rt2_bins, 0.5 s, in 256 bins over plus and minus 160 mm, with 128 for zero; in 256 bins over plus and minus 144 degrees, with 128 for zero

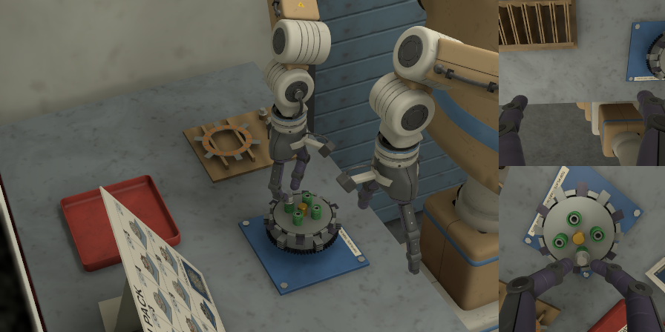R 384 -96 134, -1 0 -100, 85 53 -1, 19, tips 0 -18 146, 0 18 147. L 347 171 249, 0 0 -100, 0 -100 0, 126, tips 0 75 146, 0 -74 147. Base. Camera 862 920 1128, -28 -71 -64, -92 39 -3

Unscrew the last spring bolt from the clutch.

0 128 129 119 128 128 128 255 128 133 127 128 123 127 128 128 128 128 128 128 0 128 128 128 128 128 128 128 128 128
